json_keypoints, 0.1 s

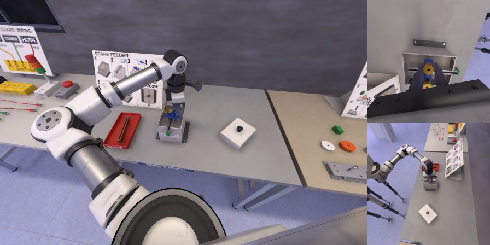R 688 -88 150, 0 -1 -100, -100 6 0, 25. Base. Camera 246 -17 583, 64 -14 -75, -22 -98 0
{"arm": {"points": [688.3, -86.2, 269.9, 710.9, -88.8, 150.0, 666.0, -86.2, 149.9]}, "base": [0.0, 0.0, 0.000]}

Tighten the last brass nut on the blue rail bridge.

{"arm": {"points": [688.7, -85.9, 270.0, 706.3, -97.1, 150.2, 672.7, -76.2, 149.8]}, "base": [0.0, 0.1, 0.000]}
